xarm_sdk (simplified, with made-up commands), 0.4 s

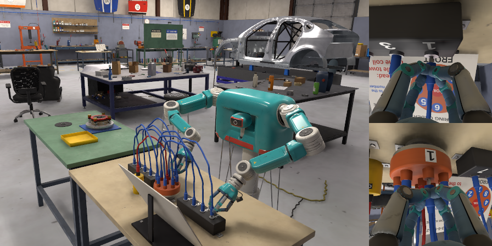R 535 -17 122, 66 25 -71, 28 80 54, 6, tips 0 -5 119, 5 0 119, 0 15 121, -17 0 122. L 585 322 90, 71 -10 -70, -43 73 -54, 6, tips 0 4 118, 6 0 120, 0 -16 122, -16 0 122. Base. Camera 1401 1173 803, -58 -76 -28, -80 60 2
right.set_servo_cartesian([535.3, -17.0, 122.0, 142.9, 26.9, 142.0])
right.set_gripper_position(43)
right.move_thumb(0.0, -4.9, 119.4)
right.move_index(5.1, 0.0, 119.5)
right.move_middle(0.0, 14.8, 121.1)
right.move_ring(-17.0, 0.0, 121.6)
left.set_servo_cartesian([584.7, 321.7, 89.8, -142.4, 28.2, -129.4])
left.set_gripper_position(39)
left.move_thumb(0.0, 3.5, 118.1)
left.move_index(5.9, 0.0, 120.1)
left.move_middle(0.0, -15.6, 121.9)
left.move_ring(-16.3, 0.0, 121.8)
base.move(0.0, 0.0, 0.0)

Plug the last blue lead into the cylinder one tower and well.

right.set_servo_cartesian([537.4, -16.9, 100.0, 143.3, 26.7, 142.1])
right.set_gripper_position(0)
right.move_thumb(0.0, 14.1, 103.3)
right.move_index(-23.9, 0.0, 92.4)
right.move_middle(-4.0, -16.2, 97.0)
right.move_ring(18.6, -3.0, 92.5)
left.set_servo_cartesian([586.3, 322.3, 66.8, -142.8, 28.0, -129.6])
left.set_gripper_position(0)
left.move_thumb(0.0, -13.0, 104.6)
left.move_index(-23.6, 0.0, 92.1)
left.move_middle(-1.0, 17.9, 94.8)
left.move_ring(18.2, 1.0, 93.8)
